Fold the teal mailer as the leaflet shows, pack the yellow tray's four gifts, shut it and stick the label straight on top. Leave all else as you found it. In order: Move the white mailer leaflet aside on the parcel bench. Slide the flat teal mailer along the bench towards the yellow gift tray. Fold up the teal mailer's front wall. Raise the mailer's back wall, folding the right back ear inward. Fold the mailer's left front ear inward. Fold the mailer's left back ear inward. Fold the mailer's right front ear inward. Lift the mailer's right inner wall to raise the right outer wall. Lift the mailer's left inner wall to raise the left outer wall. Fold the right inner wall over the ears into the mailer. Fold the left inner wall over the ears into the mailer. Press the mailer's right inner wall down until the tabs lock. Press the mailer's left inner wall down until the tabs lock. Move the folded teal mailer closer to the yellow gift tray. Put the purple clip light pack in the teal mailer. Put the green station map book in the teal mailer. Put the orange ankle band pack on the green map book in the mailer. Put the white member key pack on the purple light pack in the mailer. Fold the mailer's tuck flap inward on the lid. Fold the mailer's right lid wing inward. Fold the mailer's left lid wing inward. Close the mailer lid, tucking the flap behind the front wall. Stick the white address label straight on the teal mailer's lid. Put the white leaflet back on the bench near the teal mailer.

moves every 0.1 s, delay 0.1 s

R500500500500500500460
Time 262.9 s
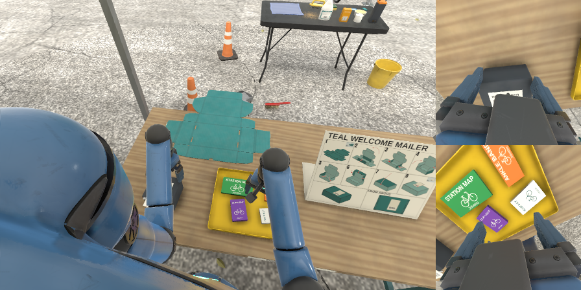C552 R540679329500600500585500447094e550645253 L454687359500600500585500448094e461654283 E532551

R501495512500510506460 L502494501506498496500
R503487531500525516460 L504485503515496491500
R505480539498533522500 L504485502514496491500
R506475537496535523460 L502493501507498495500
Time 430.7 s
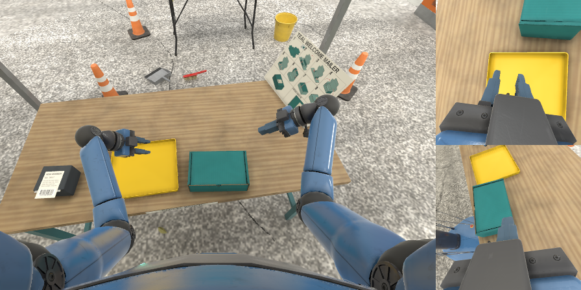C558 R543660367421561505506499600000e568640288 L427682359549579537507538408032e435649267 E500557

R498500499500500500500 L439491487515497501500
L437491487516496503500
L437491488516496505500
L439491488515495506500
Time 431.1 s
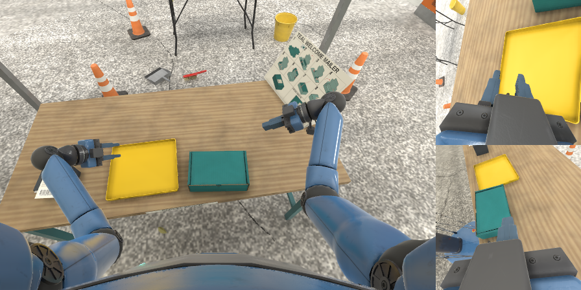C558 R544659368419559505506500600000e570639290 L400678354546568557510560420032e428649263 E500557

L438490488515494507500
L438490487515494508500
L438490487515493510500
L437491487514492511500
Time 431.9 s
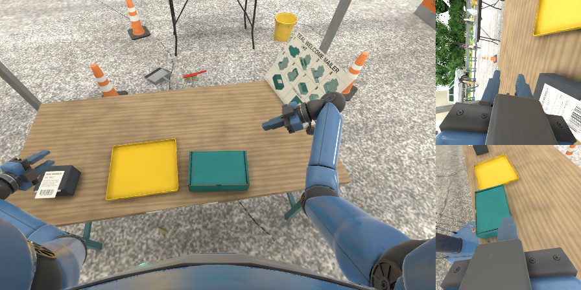C558 R544659368419559505506500600000e570639290 L344670341515544589500590456032e409643258 E500557

hold
L502499501500500500500
hold
hold
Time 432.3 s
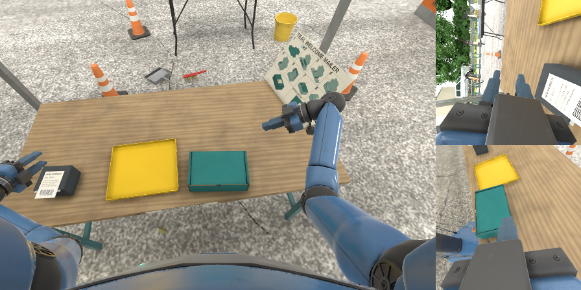C558 R544659368419559505506500600000e570639290 L341669341512543590499590457032e408643258 E500557

B496500502
B483499509
B468498517
B457497522
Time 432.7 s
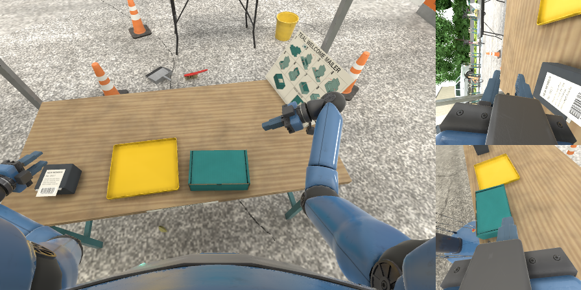C558 R544659367419559504506501600000e570639287 L341670340513543589499590457032e408642255 E500557

B456497522
B464497518
R501500501 B480498510
hold
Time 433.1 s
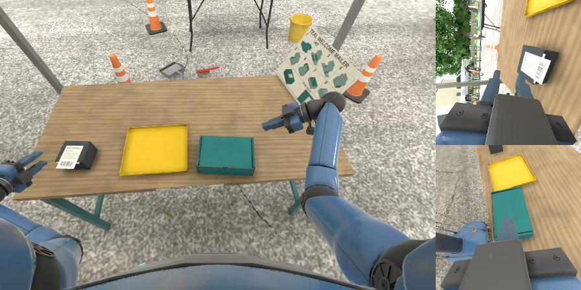C557 R544658369419559505506499600000e570639293 L341669342513542590499591458032e409643261 E500557

hold
hold
hold
hold
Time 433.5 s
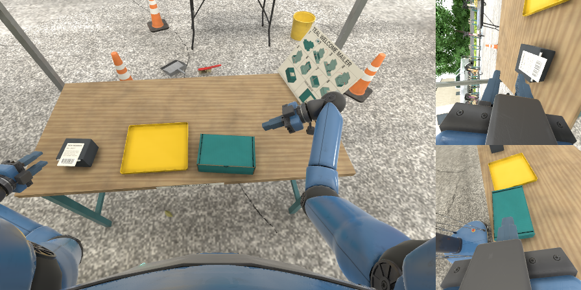C558 R544659367419559504506501600000e569639287 L341670340513543589499590457032e408642255 E500557

hold
hold
hold
hold
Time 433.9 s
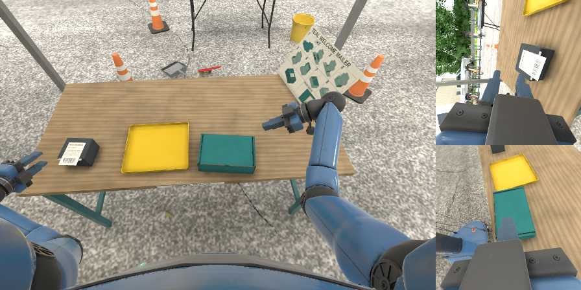C558 R544658369419559505506500600000e570639292 L341669342513542590499591458032e408643260 E500557

hold
R500501499 L500501499 B500500500
R500505497e500507500 L500505497e500507500
R500512497e500515500 L500513497e500515500
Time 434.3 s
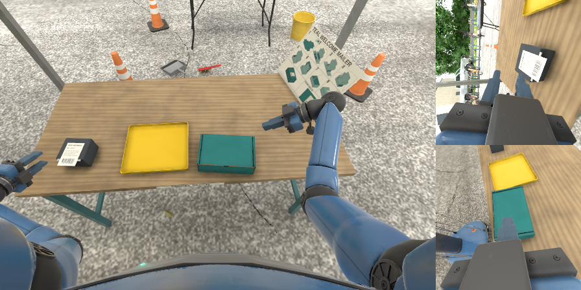C558 R544659367419559504506500600000e570639289 L341670340513543590499590457032e408643257 E500557

R500520500e500520500 L500520500e500520500
R500526502e500521500 L500525502e500520500
R500525502e500521499 L500525502e500520500
R500522500e500520500 L500522500e500520500
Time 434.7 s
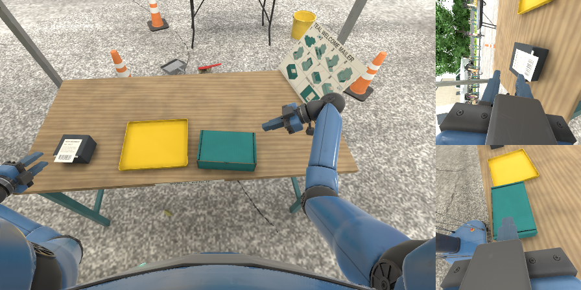C558 R544660368419559505506500600000e570639290 L341671341513542590499590457032e408643258 E500557

R500519499e500520500 L500519499e500520500
R500518499e500520500 L500518498e500520500
R500518499e500520500 L500519499e500520500
R500519500e500520500 L500519500e500520500
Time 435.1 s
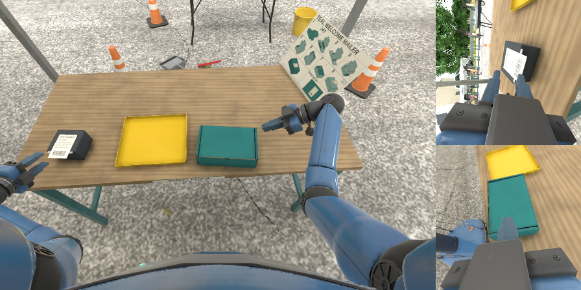C558 R544660368419559505506500600000e570639290 L341671341513542590499590457032e408643258 E500557

R500519500e500520500 L500519501e500520500
R500519500e500520500 L500519500e500520500
R500515500e500519501 L500515500e500520500
R500508500e500514501 L500508500e500515500
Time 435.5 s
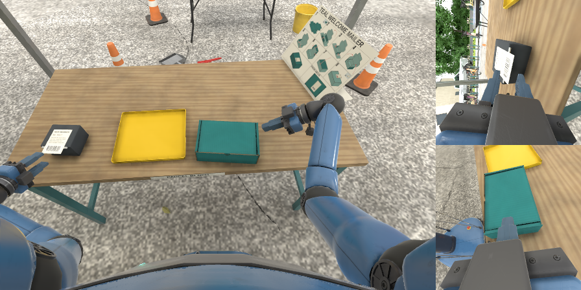C558 R544660368419559505506500600000e570639289 L341671341513543590499590457032e408643258 E500557

hold
hold
hold
hold
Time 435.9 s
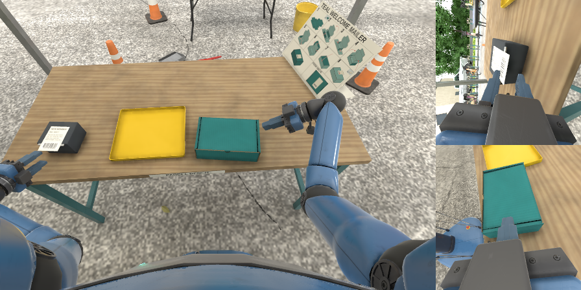C558 R544658368419559505506500600000e570639290 L341669341513543590499590457032e408643258 E500557

L501504512
L502507524
R500501500 L502505526
L502503521500500500468
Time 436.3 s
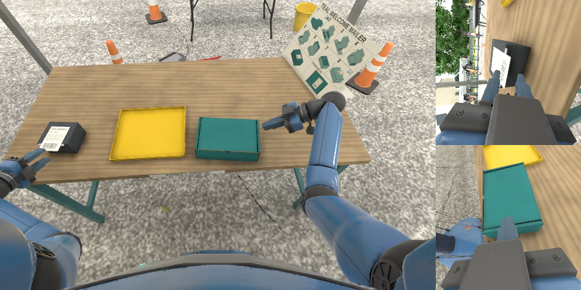C558 R544658368419559505506500600000e570639290 L342671346513542590499590457032e407641260 E500557

L501501512
L500500504
hold
L500499500
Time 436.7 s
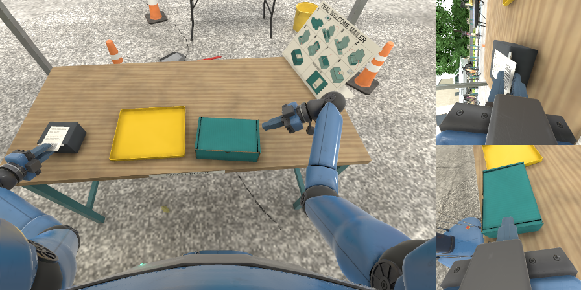C558 R544659368419559505506500600000e570639290 L342672352513542590499590457011e406640263 E500557

hold
hold
hold
hold
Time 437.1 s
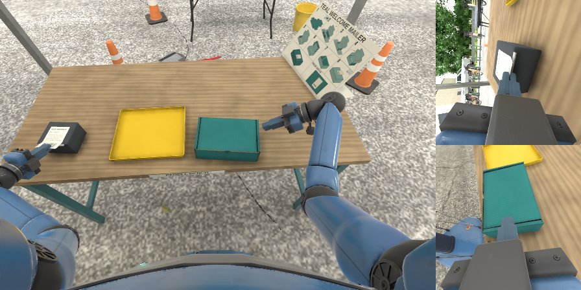C558 R544659368419559505506500600000e569639290 L342670353512541591499591459001e405640264 E500557

hold
L500499498
L500490498
L500481498
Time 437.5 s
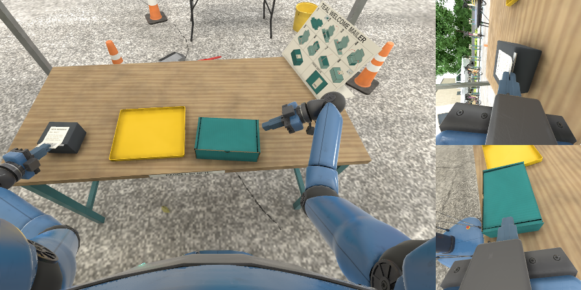C558 R544659368419559505506500600000e570639289 L342669353512541590499591459000e406640263 E500557

L501476498
L502474499
L503473500
L509474502
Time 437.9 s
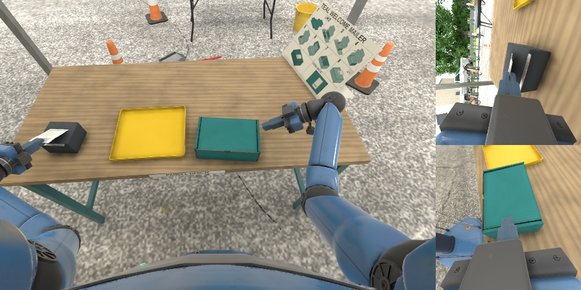C558 R544659368419559505506500600000e570639290 L342658353512542590499590457000e406640263 E500557

L518478504
L531484506499501500500
L542489507498502500500
L549494508498502500500
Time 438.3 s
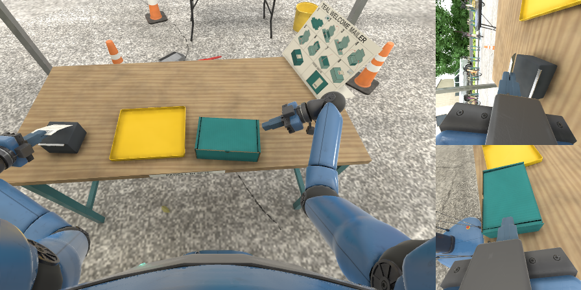C558 R544659368419559505506500600000e570639290 L353650354513544589498590456000e411643263 E500557

L552496508498501500500
L553498508498501501500
L554499508498501502500
L553500507
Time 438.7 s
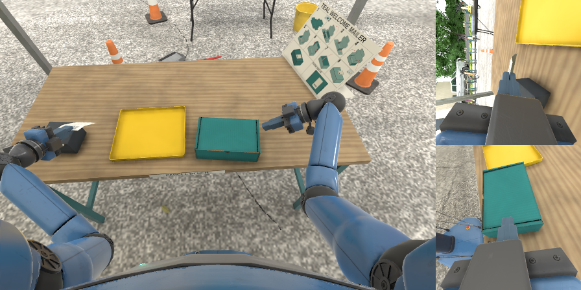C558 R544659368419559505506500600000e570639290 L376648358514547587497588453000e424648260 E500557

L553500506499501501500
L553501505499501502500
L552500505499500502500
L553500504
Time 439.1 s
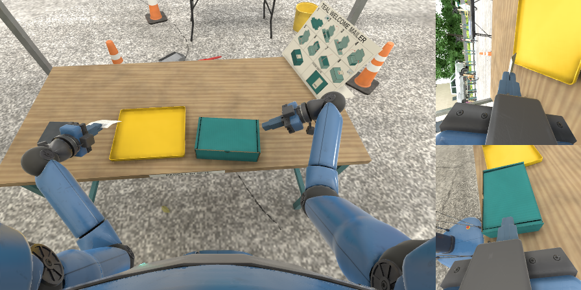C558 R544659368419559505506500600000e570639290 L400649361513549586494587451000e437652254 E500557

L553499504499500501500
L553498503
L554497503500500500500
L554497503501500499500
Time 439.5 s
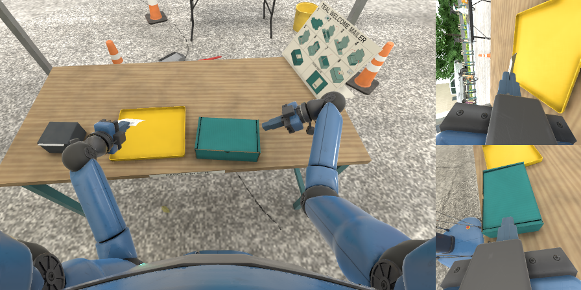C558 R544659368419559505506500600000e570639290 L424648363511551585493586450000e445653248 E500557

L553497502501500499500
L553497501501500499500
L554496501501500499500
L554497501502500499500
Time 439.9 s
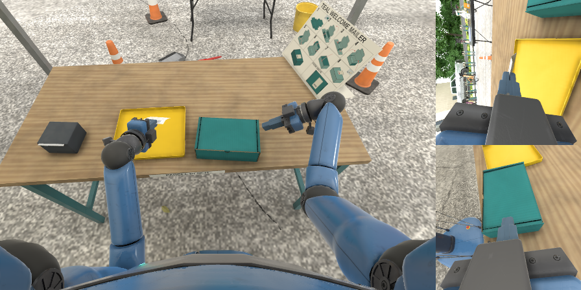C558 R544659368419559505506500600000e570639290 L448647364511549586494587451000e448654243 E500557

L553499500
L553500500501500499500
L554500500502500499500
L554502500502501499500
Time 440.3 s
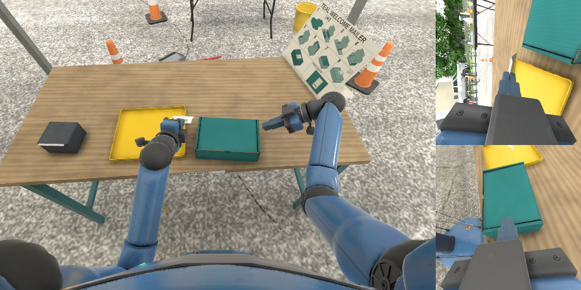C558 R544659368419559505506500600000e570639290 L472646364511547588496588453000e449654243 E500557

L553503499502501499500
L553505499502501499500
L553507499502502498500
L551508499
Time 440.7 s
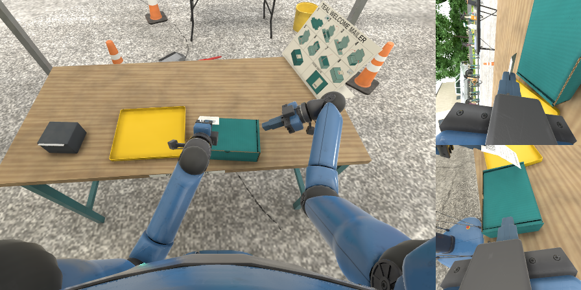C558 R544659368419559505506500600000e570639290 L496648364512544589496590456000e452653248 E500557

L547510499501501499500
L537513498501501499500
L526515498
L513510499500501499500
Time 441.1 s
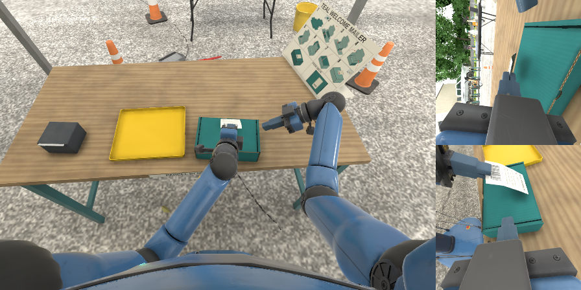C558 R544659368419559505506500600000e570639290 L515653364514542590497591458000e457653252 E500557

hold
L499500500
hold
L500500500
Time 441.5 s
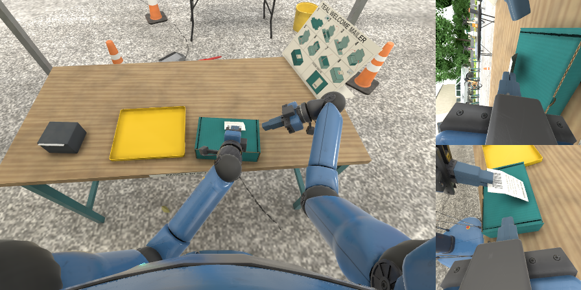C558 R544659368419559505506500600000e570639290 L517655364515542589498591458000e458652253 E500557

hold
L500503499
L500508499
L500510498
